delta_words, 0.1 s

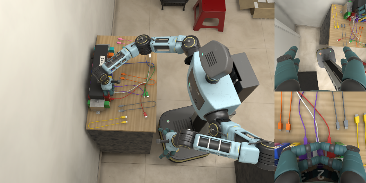R -184 1546 682, 18 98 -2, -4 -2 -100, 0, tips 19 -6 107, 19 5 107, -19 5 108, -19 -6 107. L 118 1282 283, -33 93 14, -1 -15 99, 112, tips 19 66 131, 19 -66 131, -19 -66 131, -19 66 131. Base. Camera 2435, -1 92 40, 100 1 0

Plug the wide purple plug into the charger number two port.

R left 4 down 1t500498500i500501501m500502500r500499500 L right 0 B500500500
